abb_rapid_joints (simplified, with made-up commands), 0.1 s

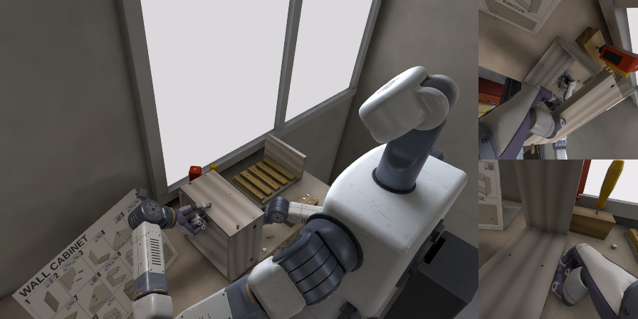R joints 4 13 -34 93 12 -43 45, 480 -4 -2, 0 50 -87, 100 -1 0, 0, tips 17 40 105, 20 51 107, 6 44 68, -10 42 60, -22 40 54. L joints 31 45 -34 97 103 -80 109, 482 121 252, -16 -99 0, -2 1 100, 10, tips 14 -34 124, 24 -59 126, 5 -59 125, -10 -43 56, -22 -42 51. Torso joints 919. Base. Camera -71 545 1031, 54 -55 -64, -69 -73 4
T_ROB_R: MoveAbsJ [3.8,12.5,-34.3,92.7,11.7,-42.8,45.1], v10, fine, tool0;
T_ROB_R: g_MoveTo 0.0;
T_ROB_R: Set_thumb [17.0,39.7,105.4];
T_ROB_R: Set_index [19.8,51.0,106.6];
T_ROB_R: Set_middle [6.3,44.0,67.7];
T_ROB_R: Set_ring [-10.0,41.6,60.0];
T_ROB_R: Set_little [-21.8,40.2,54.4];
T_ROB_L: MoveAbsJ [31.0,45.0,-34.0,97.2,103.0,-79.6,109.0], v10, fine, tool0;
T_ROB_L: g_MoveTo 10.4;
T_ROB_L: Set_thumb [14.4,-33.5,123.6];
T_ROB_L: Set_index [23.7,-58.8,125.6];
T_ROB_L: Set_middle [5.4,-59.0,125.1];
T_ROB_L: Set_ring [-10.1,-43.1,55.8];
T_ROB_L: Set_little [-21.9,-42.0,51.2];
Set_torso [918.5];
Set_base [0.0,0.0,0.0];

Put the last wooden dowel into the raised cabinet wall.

T_ROB_R: MoveAbsJ [4.5,12.4,-35.4,92.2,11.0,-42.8,46.4], v50, fine, tool0;
T_ROB_R: Set_thumb [17.3,41.6,104.6];
T_ROB_R: Set_index [20.0,49.7,106.3];
T_ROB_R: Set_middle [6.3,44.1,67.7];
T_ROB_R: Set_ring [-10.1,41.5,60.0];
T_ROB_R: Set_little [-21.4,40.3,54.5];
T_ROB_L: MoveAbsJ [30.8,45.1,-33.9,96.5,103.2,-79.7,108.2], v30, fine, tool0;
T_ROB_L: g_MoveTo 0.0;
T_ROB_L: Set_thumb [16.7,-61.6,110.7];
T_ROB_L: Set_index [21.8,-48.0,121.7];
T_ROB_L: Set_middle [5.3,-52.2,122.4];
T_ROB_L: Set_ring [-10.2,-43.3,55.5];
T_ROB_L: Set_little [-21.2,-41.2,50.8];
Set_base [0.0,0.1,0.0];
